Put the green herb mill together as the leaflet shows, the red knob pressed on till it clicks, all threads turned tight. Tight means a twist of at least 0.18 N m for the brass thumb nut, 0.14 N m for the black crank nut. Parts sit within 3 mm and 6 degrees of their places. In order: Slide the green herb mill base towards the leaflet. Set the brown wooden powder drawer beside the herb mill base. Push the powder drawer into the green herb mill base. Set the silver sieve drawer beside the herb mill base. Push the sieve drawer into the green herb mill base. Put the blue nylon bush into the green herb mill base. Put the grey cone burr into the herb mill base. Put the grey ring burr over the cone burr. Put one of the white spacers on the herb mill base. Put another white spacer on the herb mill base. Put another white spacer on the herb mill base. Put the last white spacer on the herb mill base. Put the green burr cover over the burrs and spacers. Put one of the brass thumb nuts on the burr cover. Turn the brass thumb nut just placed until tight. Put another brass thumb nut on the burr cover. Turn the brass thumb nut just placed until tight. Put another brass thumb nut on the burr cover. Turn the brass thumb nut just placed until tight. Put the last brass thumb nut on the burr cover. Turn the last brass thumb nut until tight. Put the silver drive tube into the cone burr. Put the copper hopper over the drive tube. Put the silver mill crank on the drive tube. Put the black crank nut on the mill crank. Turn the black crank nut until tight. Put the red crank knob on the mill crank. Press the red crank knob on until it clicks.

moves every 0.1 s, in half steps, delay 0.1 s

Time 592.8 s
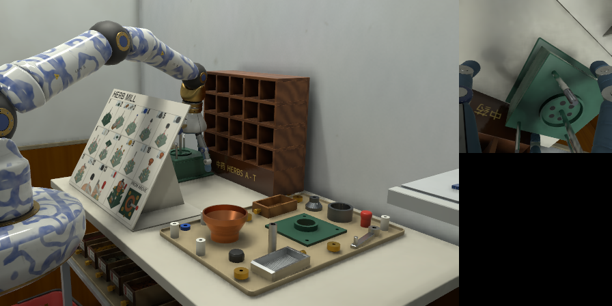C513 R470582583493599509435488575142t500409641i578545641m422545642e433498511

hold
hold
hold
Rt500507504i497499502m504498502
Rt500513505i493496505m508495505
Rt500513505i491495505m510495505
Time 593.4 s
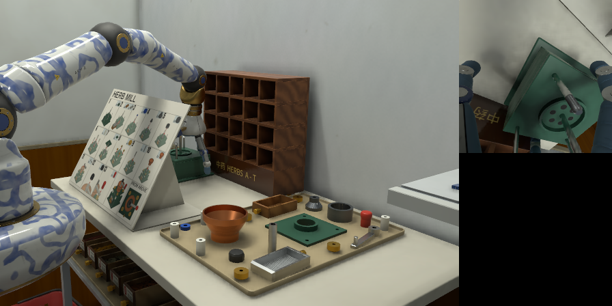C513 R470584583493599509435488575142t500411642i578545642m422545642e433499511

R500500500t500508502i490494503m508495503
Ri501501499m497502498
hold
Rt500503500
Rt500508500i503502499m498502499
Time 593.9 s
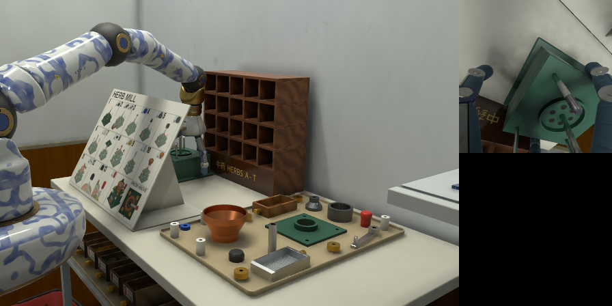C513 R470584583493599509435488575142t500424647i574543644m425543643e433499511

Rt500509500
Rt500507499
Rt500504500
Rt500503500
Rt500503500
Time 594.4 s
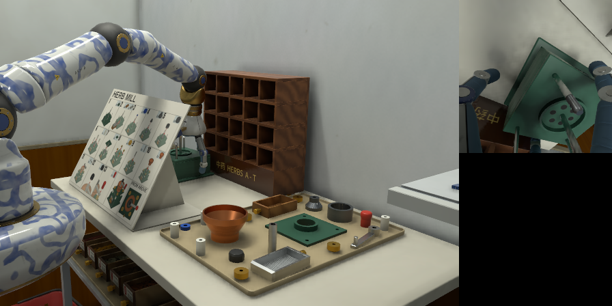C513 R470584583493599509435488575142t500435647i577545643m423545642e433499511

Rt500503500
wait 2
Rt500501500
Rt500501500
Rt500501500
Rt500501500
Rt500498500i498499501
Rt500499502i486492506m512493505
Rt500490500i497498502m501499501
Rt500497500i501500500m500500501
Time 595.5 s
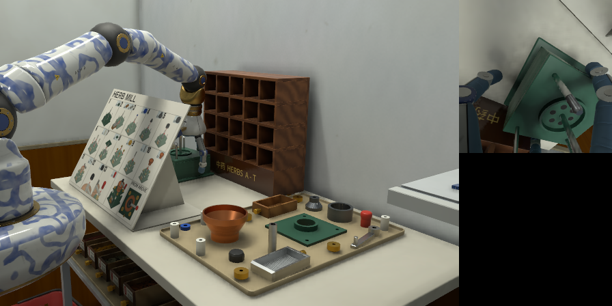C513 R470584583493599509435488575138t500437648i573542645m426542644e433499511

Rt500503499m497502499
Rt500505500
Rt500503500m499501499
Rt500501500
Rt500501500
hold
Rt500501500
hold
Rt500499500
Rt500508502i474485508m525486508
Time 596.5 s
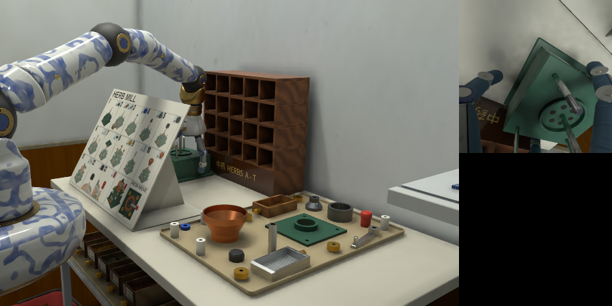C513 R470584583493599509435488575142t500438647i575543644m423544643e433499511

Rt500527500i449471506m549472508
Rt500541494i432461496m566462498
Ri434466494m565467496
Rt500514496
Rt500511497i434476493m565472495
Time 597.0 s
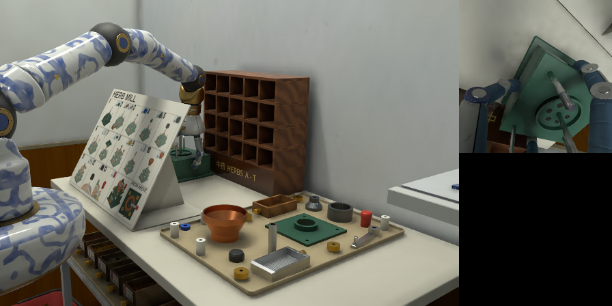C513 R469583584492599510435487575106t500467646i567528648m429532646e433499511

hold
Rt500512497i434477493
hold
Rt500512496i434478493
Rm566472495
Ri433479493
R505502497500502500500t500511497
R497502503499504502500
R487502511501508502500i433480493
R476502521502512501500t500512496i432481493
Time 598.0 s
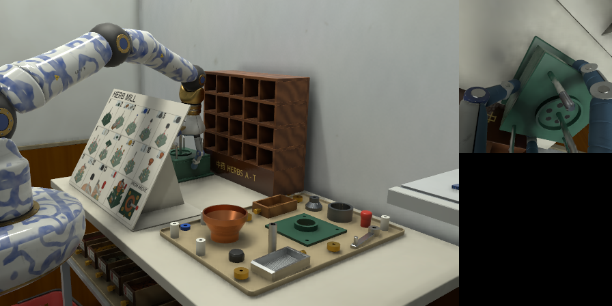C513 R469583584492599510435487575106t500467647i567527648m429532646e433499511

R466502528500518500500i432484493
R457502536500524500500t500515496i434479493m564473495
R453504539498526499500
R455506540496530499500t500519495m564475494
R453508539494532498500i434487493
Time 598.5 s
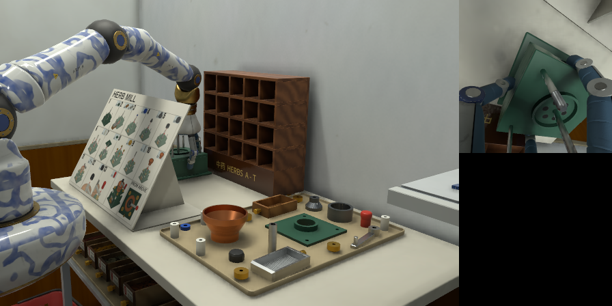C513 R465583587491599514446483583108t500458647i568514647m430527647e431498512

R453508539495534497500
R455510538495534497500
R458512534494534498500
R461510531494536498500
R466510528494536498500
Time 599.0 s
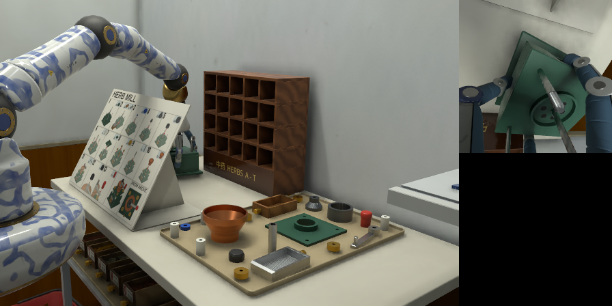C513 R457582591495599516470483594109t500455647i568512647m430525647e424495514

R471510525494536498500
R475508522492536498500
R478506519492538500500
R481506518492538500500t500524494
R486504515492540500500
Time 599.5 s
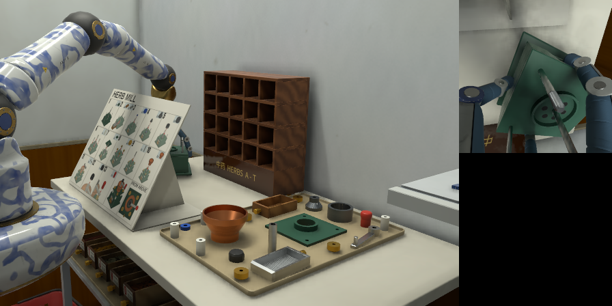C513 R451583594499598518497482598108t500457647i568512647m431527647e418493515

R491504512489538501500
R495502509489540501500
R497502505491540502500
R499502504491542502500t500520495m562471494
R500502500491540502500m560469494
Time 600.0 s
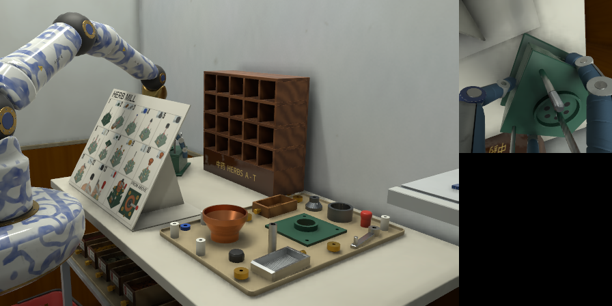C513 R446583596504599517525483595107t500460647i569513646m433533648e412494517

R503502497494536500500t500517495i432489494m560466493
R505502497496530501500i432490494m558464494
R507502498496524501500t500515496i432491494m558463494
Rt500514496i431492494m559462493
R512502495m560462493
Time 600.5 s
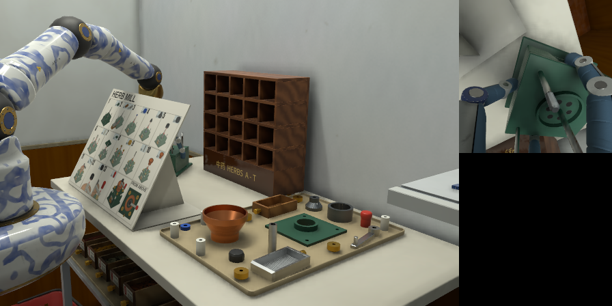C513 R445583597505599513541486590106t500464647i569512646m433536647e410496518

Rm561462492
R512502495i431493494
R512502495498516499500m560462492e492510506
R512502495498520499500i430494494
R511502497496524499500i430495494
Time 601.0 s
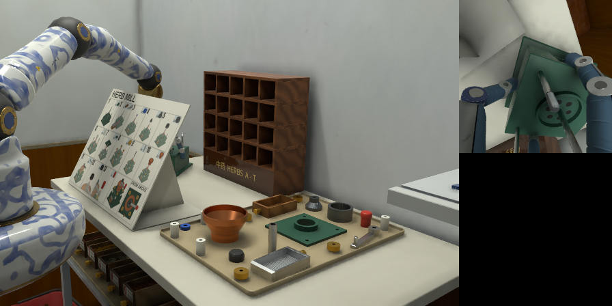C513 R445583597506599514542485590105t500464647i569512646m433533647e409496518

R513502497496530501500
R513502497498536501500i430496493
R515502498498542499500i429497493
R516502496498548499500m559463493
R516502496498550499500i429498494m558463494
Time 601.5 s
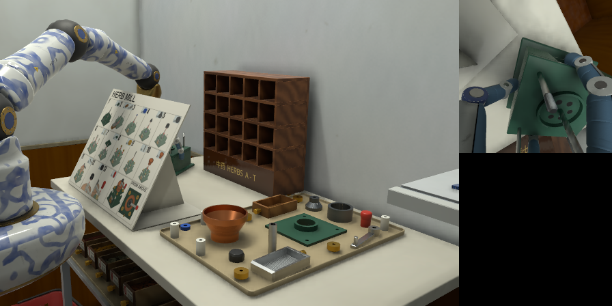C513 R444583597507599512555486583104t500465647i569512646m433534647e407497519

R516502494498550499500t500512497i429499494
R517502492498550499500i428499494m558462494
R518502486498550499500i428500493
R524502479500548500500t500510497i427501493
R529502468500544500500t500511496i433489494m562469494
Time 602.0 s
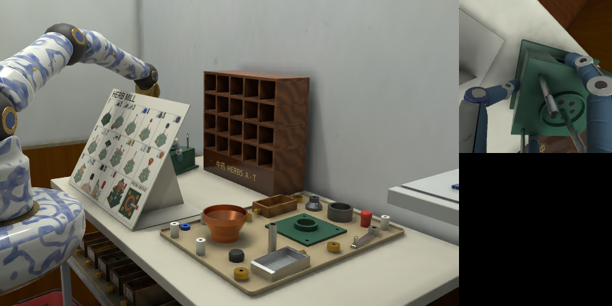C513 R444583598510599510573486567103t500468646i570512646m432534647e406499520

R535502453498538501500
R538502442498530501500t500509497
R542502435
R550502430t500505499i427485497
R556504424t500503499i426484498
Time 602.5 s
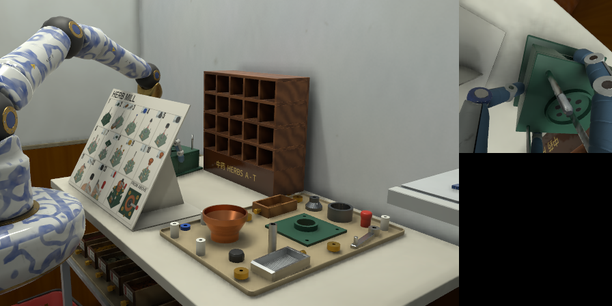C513 R447583593510599508579487560102t500474644i579518643m441538649e405495519

R556506424t500502500i424483499m554467491
R548508430
R545510433498516501500
R541510440t500503499i421480502
R537510448i420479504
